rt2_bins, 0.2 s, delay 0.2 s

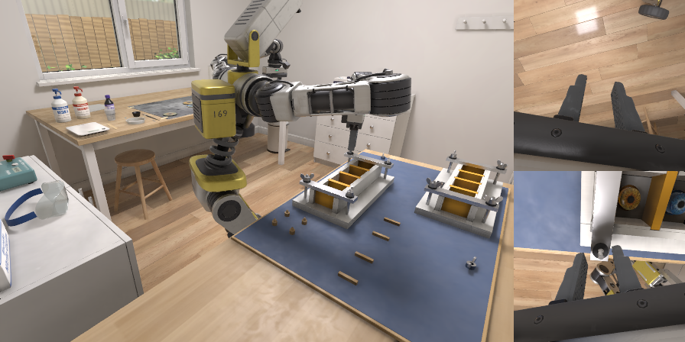R 355 -219 114, 0 -1 -100, -71 -70 0, 32. L 329 350 200, 0 0 -100, -100 2 0, 32. Base. Camera -309 -953 452, 35 83 -42, 92 -39 1

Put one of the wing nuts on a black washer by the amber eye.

0 160 136 122 129 128 132 139 128 128 128 128 128 128 180 128 128 128
